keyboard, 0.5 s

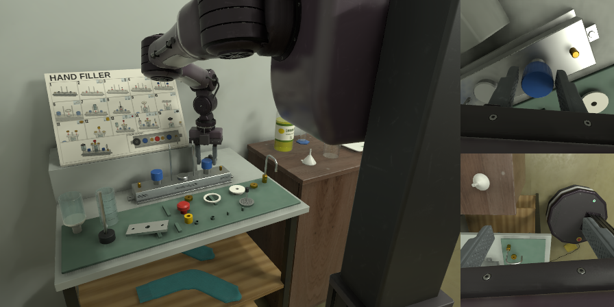R 428 169 1003, 0 100 -1, 54 -1 -84, 110. L -81 448 1002, 0 100 -1, 100 0 -9, 45. Camera 531, 0 39 92, 100 -1 0

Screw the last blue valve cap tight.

L> d3 s3 e57 x13
